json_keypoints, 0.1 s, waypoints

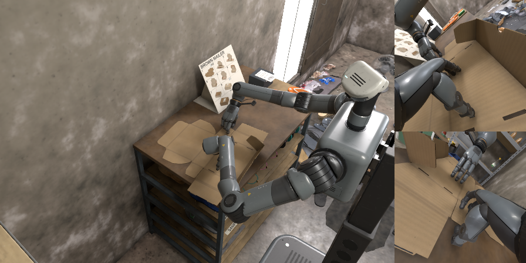R 633 -180 3, 0 15 -99, -6 99 15, 28, tips 17 16 108, 27 76 109, 6 44 75, -13 40 67. L 535 32 16, 2 -3 -100, -15 99 -3, 96, tips 17 11 122, 29 -106 123, 6 -107 124, -18 -107 121. Base. Camera -35 1011 1249, 44 -59 -68, -80 -59 0
{"right": {"points": [633.6, -197.1, 122.2, 634.4, -203.1, 0.0, 631.6, -156.0, 7.0], "thumb": [17.5, 15.8, 107.5], "index": [26.7, 76.3, 109.4], "middle": [5.6, 43.7, 74.8], "ring": [-13.1, 40.2, 66.7]}, "left": {"points": [532.9, 35.4, 136.3, 527.0, 89.6, 14.7, 543.9, -25.1, 18.1], "thumb": [17.0, 11.2, 121.7], "index": [29.1, -106.2, 123.4], "middle": [5.6, -107.2, 124.4], "ring": [-18.0, -107.0, 121.0]}, "base": [0.0, 0.0, 0.000]}

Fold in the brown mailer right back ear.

{"right": {"points": [636.6, -190.2, 117.5, 636.3, -196.2, -4.8, 633.7, -148.7, 2.4], "thumb": [17.4, 15.3, 107.6], "index": [26.5, 76.4, 109.4], "middle": [5.6, 43.7, 75.0], "ring": [-13.1, 40.2, 66.8]}, "left": {"points": [533.9, 38.3, 117.3, 525.5, 90.8, -2.8, 541.3, -14.8, -2.7], "thumb": [17.6, 6.8, 123.1], "index": [29.1, -106.0, 123.5], "middle": [5.6, -92.5, 127.5]}, "base": [0.1, 0.0, 0.000]}
